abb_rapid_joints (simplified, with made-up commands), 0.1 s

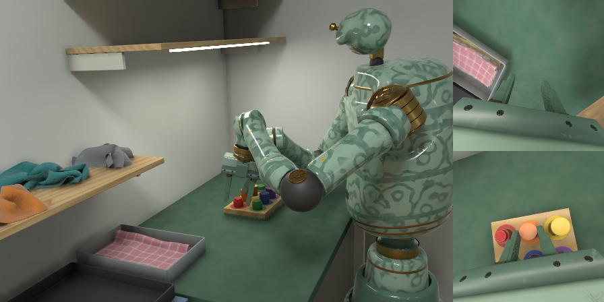R joints 31 18 -39 120 58 -141 113, 471 -155 75, 48 -15 -86, -31 -95 -1, 34. L joints 65 36 -57 117 110 -136 26, 470 164 151, 21 0 -98, -98 0 -21, 51. Torso joints 311. Base. Camera 331 1336 579, 13 -96 -24, -99 -12 -5
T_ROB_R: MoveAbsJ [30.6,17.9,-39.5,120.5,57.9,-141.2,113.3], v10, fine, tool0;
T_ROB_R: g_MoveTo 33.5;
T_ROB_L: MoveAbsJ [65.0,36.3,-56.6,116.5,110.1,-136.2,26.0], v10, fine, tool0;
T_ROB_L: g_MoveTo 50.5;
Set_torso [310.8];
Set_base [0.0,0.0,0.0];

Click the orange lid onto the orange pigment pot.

T_ROB_R: MoveAbsJ [30.6,18.0,-39.6,120.4,57.7,-140.9,113.2], v10, fine, tool0;
T_ROB_R: g_MoveTo 0.0;
T_ROB_L: MoveAbsJ [65.0,36.3,-56.6,116.5,110.0,-136.2,25.9], v10, fine, tool0;
Set_base [-0.1,-0.2,0.0];
